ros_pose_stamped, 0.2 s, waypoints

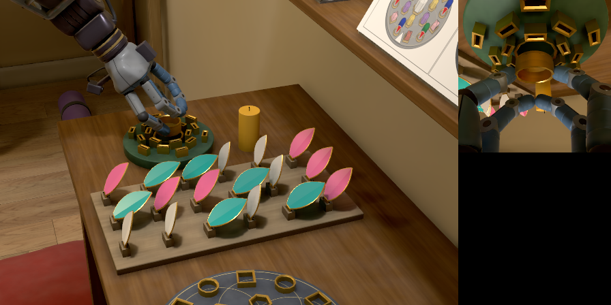R 665 -581 69, -27 -57 -78, 91 -43 0, 39, tips 18 -27 146, 18 28 146, -18 7 141, -18 -7 141. Base. Camera -421 -296 678, 80 -29 -52, -34 -94 0
pose: {position: {x: 0.6647, y: -0.5807, z: 0.0692}, orientation: {x: 0.796, y: 0.506, z: -0.281, w: 0.179}}
gripper: {position: 0.0395}
thumb: {thumb_x: 0.0185, thumb_y: -0.0274, thumb_z: 0.1464}
index: {index_x: 0.0184, index_y: 0.0281, index_z: 0.1464}
middle: {middle_x: -0.0184, middle_y: 0.0074, middle_z: 0.1409}
ring: {ring_x: -0.0184, ring_y: -0.0072, ring_z: 0.1406}
base: {forward: 0.0000, left: 0.0000, turn_left: 0.000}

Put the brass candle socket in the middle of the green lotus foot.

pose: {position: {x: 0.6665, y: -0.5814, z: 0.0692}, orientation: {x: 0.796, y: 0.506, z: -0.280, w: 0.178}}
gripper: {position: 0.0245}
thumb: {thumb_x: 0.0185, thumb_y: -0.0145, thumb_z: 0.1426}
index: {index_x: 0.0184, index_y: 0.0070, index_z: 0.1405}
middle: {middle_x: -0.0184, middle_y: 0.0093, middle_z: 0.1419}
ring: {ring_x: -0.0184, ring_y: -0.0097, ring_z: 0.1412}
